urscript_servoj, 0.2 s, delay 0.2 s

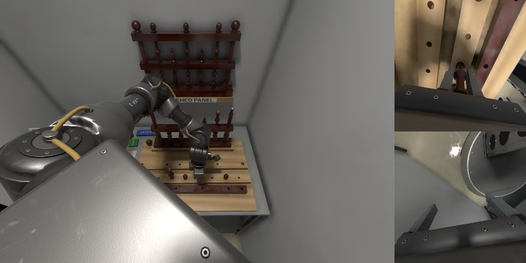R joints -33 28 -38 77 2 -35 46, 10 -298 622, 1 2 -100, 1 100 2, 110. L joints 69 36 -119 102 -51 -25 102, 390 266 847, 0 0 -100, -77 -64 0, 26. Torso joints 917. Base. Head 39 50. Camera 110 49 1609, 50 41 -77, 63 -78 0
servoj([-0.5711, 0.4823, -0.6712, 1.3523, 0.0279, -0.6038, 0.7977]) # right
rq_move(0) # right
servoj([1.1971, 0.6213, -2.0844, 1.7867, -0.8932, -0.4403, 1.7806]) # left
rq_move(194) # left
set_torso([0.917])
set_base([0.000, 0.000, 0.0000])
set_head([0.6820, 0.8712])

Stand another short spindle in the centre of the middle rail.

servoj([1.2909, 0.6743, -2.0547, 1.9005, -0.9935, -0.4086, 1.8488]) # left
rq_move(255) # left
set_base([0.000, 0.000, -0.0002])
set_head([0.6805, 0.8711])
